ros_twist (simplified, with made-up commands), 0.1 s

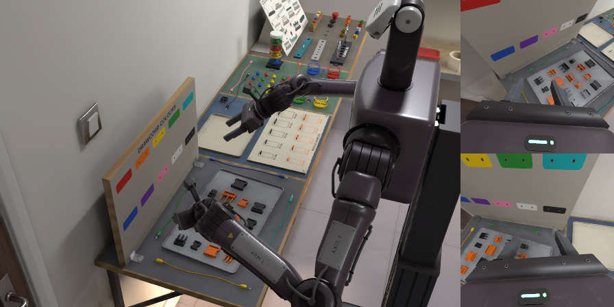R 544 -206 219, 75 20 -63, 26 -97 0, 73. L 525 194 206, 58 -48 -66, -65 -76 0, 56. Base. Camera 47 1151 1276, 27 -73 -63, -94 -34 0

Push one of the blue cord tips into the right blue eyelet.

right_twist: {linear: {x: 0.072, y: -0.099, z: -0.172}, angular: {x: -0.05, y: 0.17, z: -0.30}}
right_gripper: {position: 0.033}
left_twist: {linear: {x: 0.018, y: 0.032, z: -0.204}, angular: {x: 0.16, y: 0.24, z: -0.86}}
left_gripper: {position: 0.056}
cmd_vel: {linear: {x: 0.000, y: 0.000}, angular: {z: 0.00}}
